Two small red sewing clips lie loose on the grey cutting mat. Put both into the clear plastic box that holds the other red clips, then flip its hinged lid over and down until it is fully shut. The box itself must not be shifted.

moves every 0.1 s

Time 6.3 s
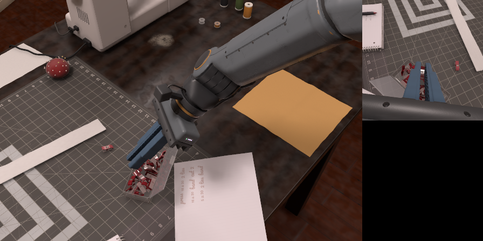C550 R471683366436575481472501596009e571553330

R508508499501505497500
R502507500501502498500
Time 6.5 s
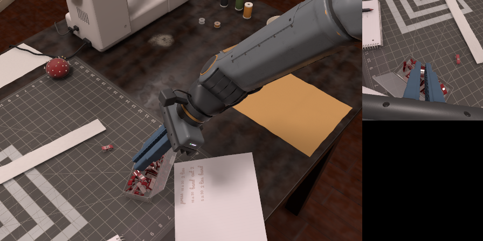C550 R473684365437576484476500597009e571552329

hold
hold
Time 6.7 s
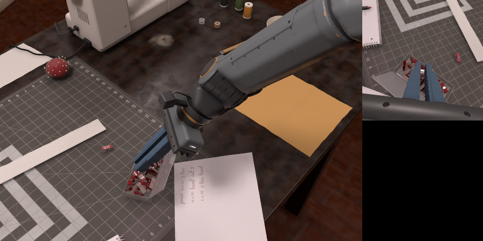C550 R473685365437577486477500597009e571552329

R500500500
R500501500
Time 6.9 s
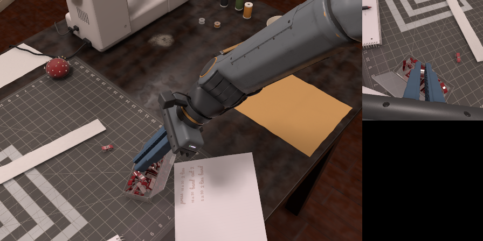C550 R473685365437577485477500597009e571552329

R499506502
R499511503
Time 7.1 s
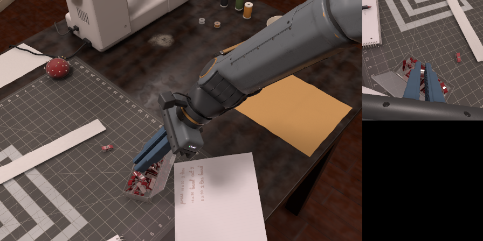C550 R473686366437577485477500597009e570552329

R499514503499501500500
R500512502
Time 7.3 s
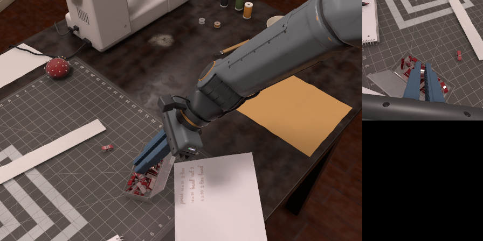C550 R473689366437577485477500597009e569554331

R500509501500500500500
R500508500501500500508
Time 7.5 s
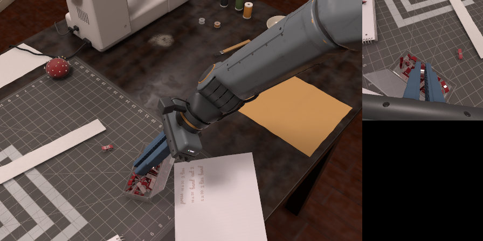C550 R473691367437577485478500597009e568556331

hold
R500502499500500500500
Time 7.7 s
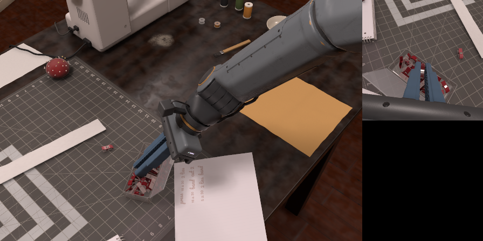C550 R473692367437577486478500597009e568556332

hold
hold
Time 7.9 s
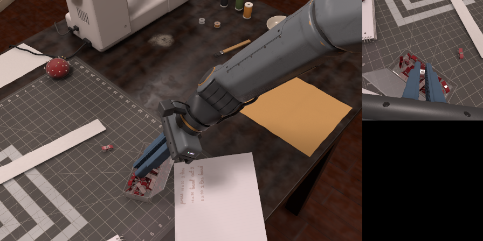C550 R473692366437576486477500597017e568556332

hold
hold
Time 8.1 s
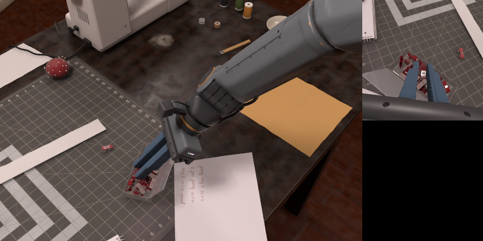C550 R473692366437577485477500597017e568556332

hold
R500493500500500501500
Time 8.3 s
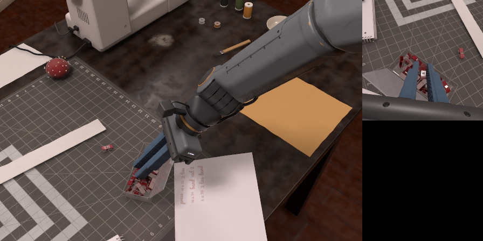C550 R473692366437577485477500597017e568556332

R499485501501500501500
R496478506501500502500
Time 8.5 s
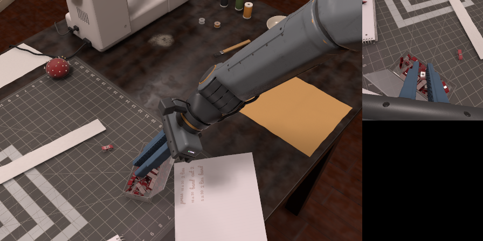C550 R473689367437576486477499597017e569555331

R490478512501499503517
R483485522
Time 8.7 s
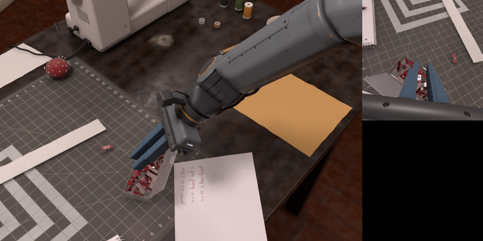C550 R471685369435575486477498597017e570554330

R476493530500498502500
R472499535500498502500
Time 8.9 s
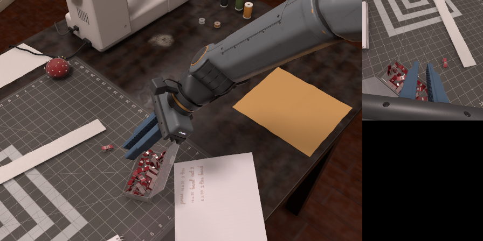C550 R466683375435574485476498597017e568557333

R471501535500498502500
R474507528500498500500
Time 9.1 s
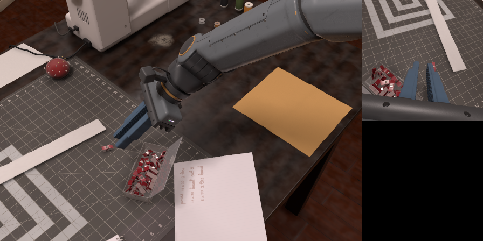C550 R460683382434573484474498597017e566563337

R479514520499498499500
R485515510499498499500
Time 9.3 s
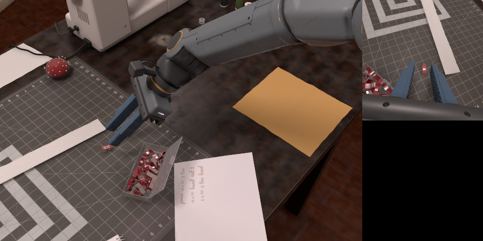C550 R455686387435574482472499596034e563570341

R492513503499499499500
R496507500
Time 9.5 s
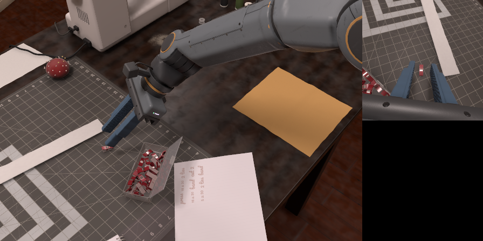C550 R453689388436574481471500596034e561574342

R499502500500500500500
hold
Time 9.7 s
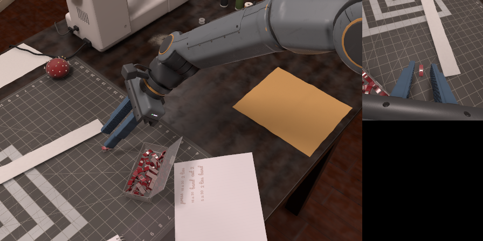C550 R453689388436574481471500596034e560574342

hold
R497506499
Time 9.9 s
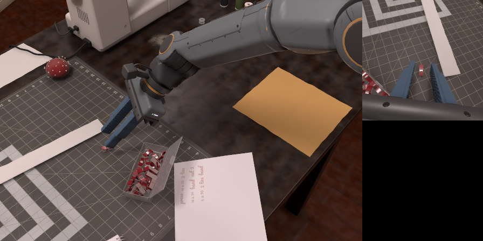C550 R453689388436574481471500596034e560574342

R495512498
R494515497
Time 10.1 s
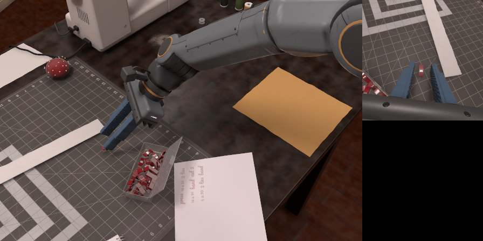C550 R452692387436575481471500596034e559576343

R496512498
R497511499
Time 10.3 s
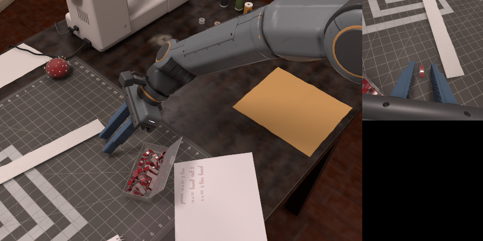C550 R451694387436574481471500596034e558578343

R498509499
hold
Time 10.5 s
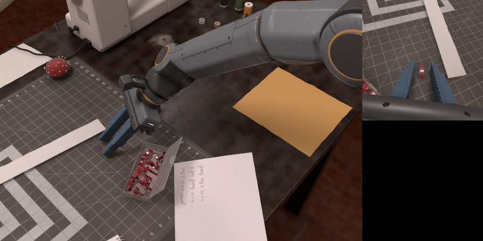C550 R450696387436574481471500596034e558579343

R499502500
hold
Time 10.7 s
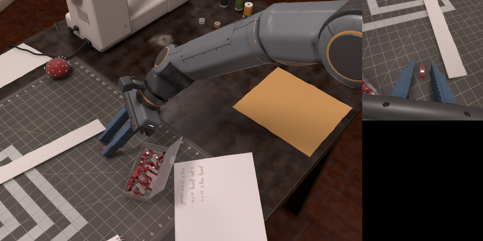C550 R450697387436574481471500596034e557580343

R500500500500500500474
hold
hold
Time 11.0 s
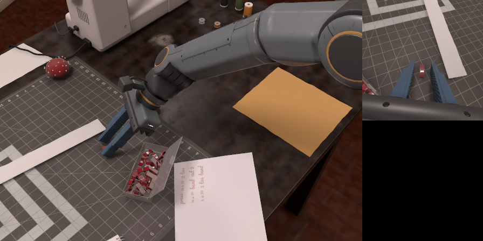C550 R450697387436574481471500596034e557580343

hold
hold
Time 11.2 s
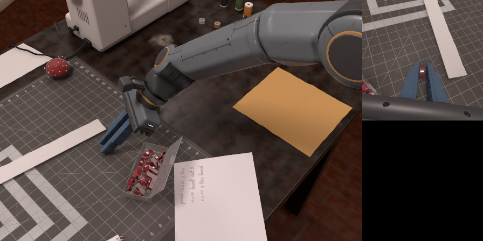C550 R450697387436574481471500596009e557580343

hold
hold
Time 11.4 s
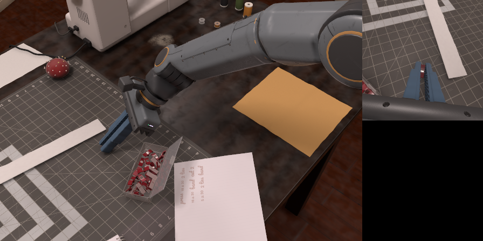C550 R450697387436574481471500596009e557580343

hold
hold
hold
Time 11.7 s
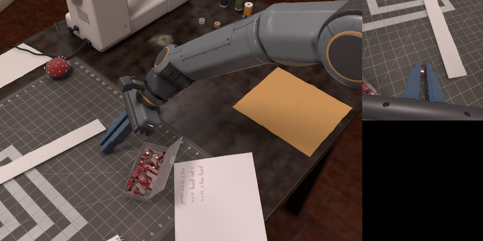C550 R450697387436574481471500596009e557580343

R501493499
R502486498500502500500
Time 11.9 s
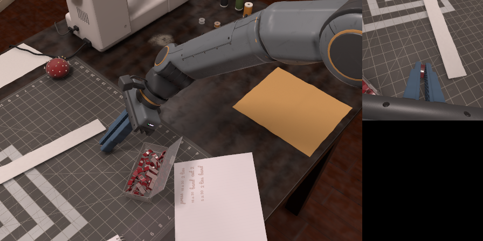C550 R450695386436574481471500596009e558579343

R505479494500505500500
R510477487500508499500
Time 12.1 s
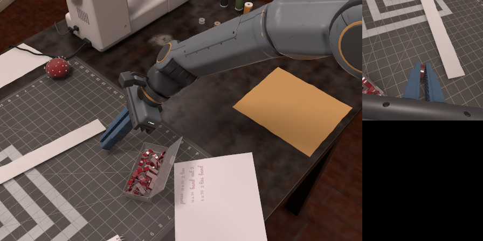C550 R452691385435574484476500597009e559575341

R518479478500511497500
R524485470499514495500
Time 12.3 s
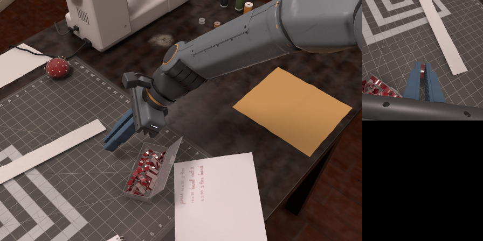C550 R456687380436576489485501599009e562566336

R527490465498515494500
R528492464499514494500
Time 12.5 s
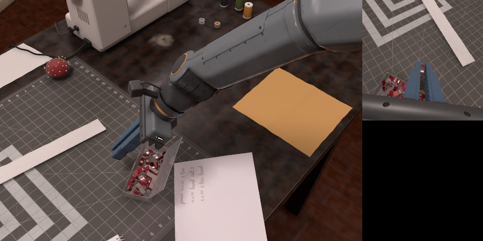C550 R462685372438578496496503600009e565557329

R529492465500513495500
R527493467501513495500
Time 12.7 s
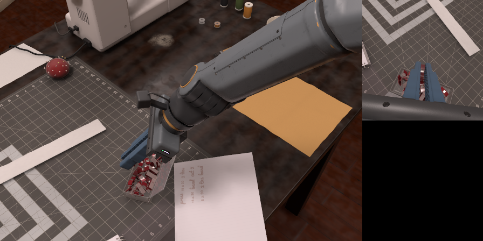C550 R468683365440580502505502600009e568550323

R523496472501511495500
R517501479501509496500
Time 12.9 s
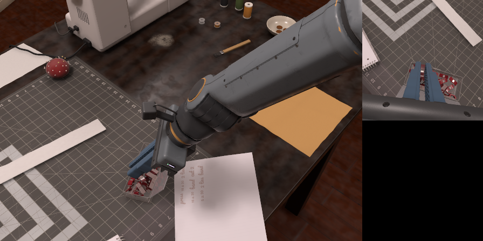C550 R472682359443582507514501599009e570545317

R509507489500507497500
R504509495500505497500
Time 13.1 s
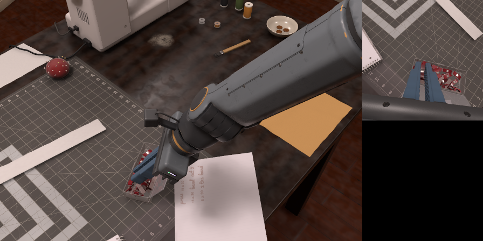C550 R474684357445583510519501598009e571544314

R501507499
hold
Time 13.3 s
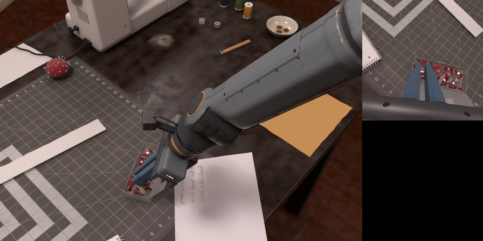C550 R474685357447584511520500598009e570544314

hold
hold
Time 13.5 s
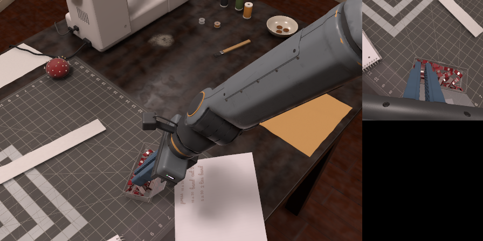C550 R474685357447584510520500598009e570544314

R500505500
R500509501
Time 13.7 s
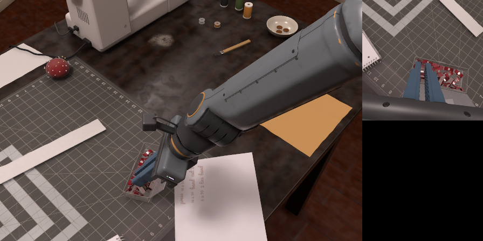C550 R474686357447584510519500598009e569545314

R500512501
R500511501
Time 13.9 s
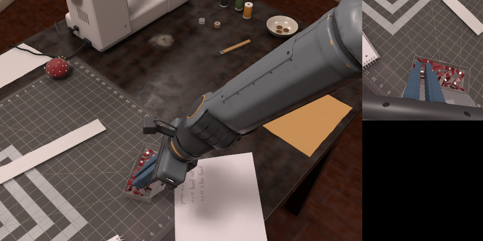C550 R474689357447584510519500598009e568546315

R500512500
R500510500
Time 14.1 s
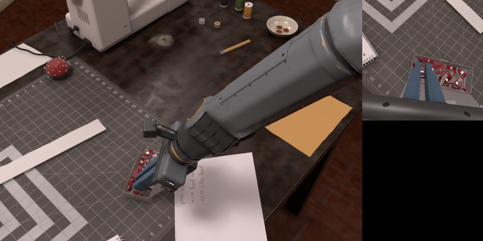C550 R474691358447584510519500598009e567547316

R500508500
R500507500500500500508
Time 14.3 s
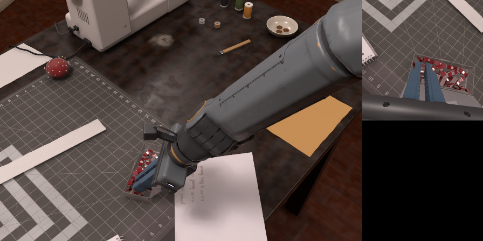C550 R473692358446584510519500598009e566548316

R501505500
hold
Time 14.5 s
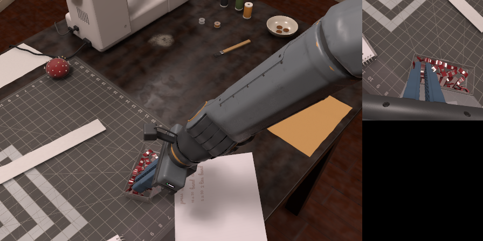C550 R474693358446584511519500598016e566548317

hold
hold
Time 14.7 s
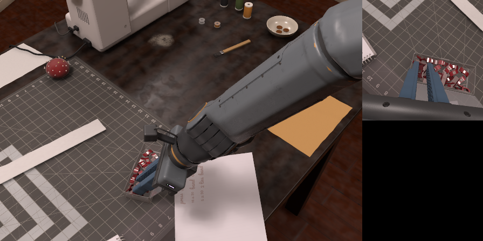C550 R474694358447584510520500598017e565549317

hold
hold
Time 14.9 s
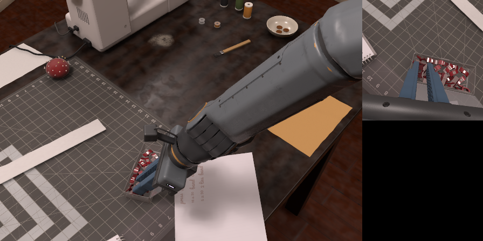C550 R474694358447584510520500598017e565549317

hold
hold
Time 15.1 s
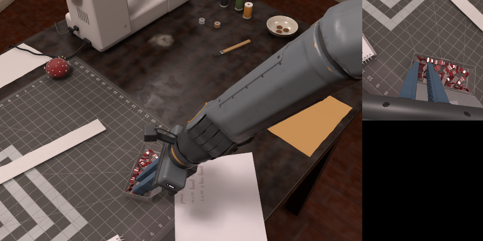C550 R474694358447584510520500598017e565549317

hold
hold
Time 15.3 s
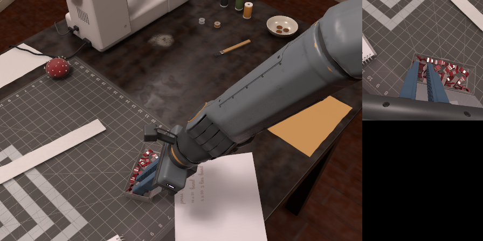C550 R474694358447584510520500598017e565549317

hold
R500492500501500501500
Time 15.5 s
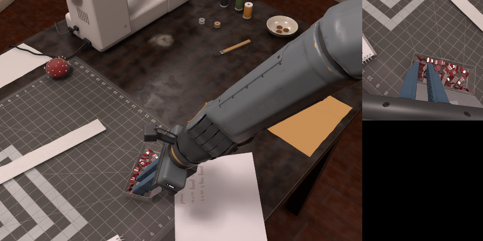C550 R474693358447584510520500598017e565549317

R502483500501500502490
R509473502501500503500
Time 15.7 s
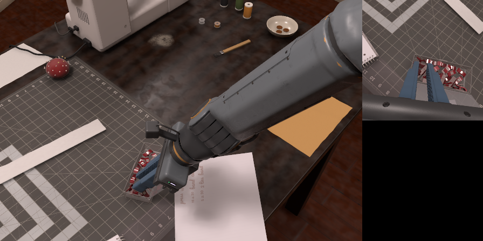C550 R474689358445583511520500598017e567547316

R518468505501500504500
R528465507501500505500
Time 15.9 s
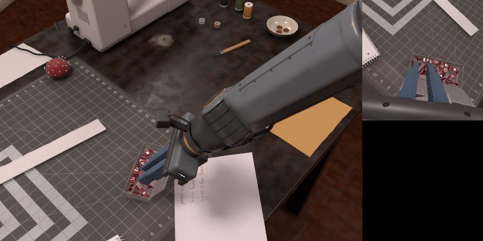C550 R479682359442581512520499598014e572542314

R534467509501500506500
R536477506501501505500
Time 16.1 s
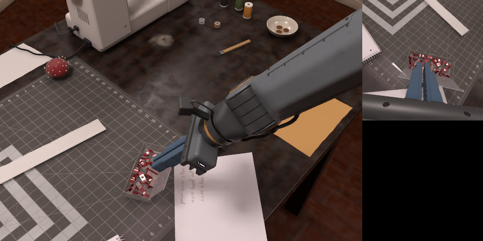C550 R486675361439578513520499598004e580537312

R536489502500501503500
R528505499
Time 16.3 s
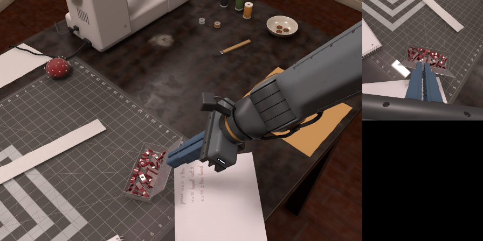C550 R494673361437577513521500598004e586534311

R518516499
R508520499
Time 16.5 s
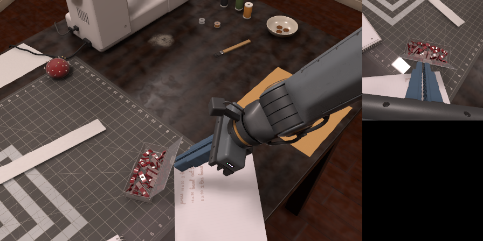C550 R497678361438577513521500598004e586534312

R502518500500501500500
R495511502
